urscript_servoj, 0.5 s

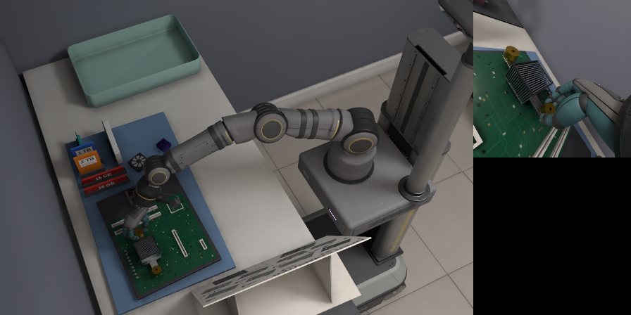R joints 22 67 28 44 -8 40 -31, 701 -63 62, 0 0 -100, 95 31 0, 17, tips 13 24 104, 20 53 105, 5 54 105. Torso joints 515. Base. Camera 734 699 1398, -24 -53 -81, -90 43 -2
servoj([0.3910, 1.1705, 0.4936, 0.7734, -0.1438, 0.6898, -0.5444])
rq_move(202)
set_thumb([0.013, 0.024, 0.104])
set_index([0.020, 0.053, 0.105])
set_middle([0.005, 0.054, 0.105])
set_torso([0.515])
set_base([0.000, 0.000, 0.0000])

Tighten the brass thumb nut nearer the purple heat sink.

servoj([0.2023, 1.0339, 0.1583, 0.9501, -0.1900, 0.5256, 0.0644])
rq_move(252)
set_thumb([0.016, 0.048, 0.094])
set_index([0.018, 0.042, 0.101])
set_middle([0.004, 0.040, 0.099])
set_base([0.000, 0.000, -0.0002])
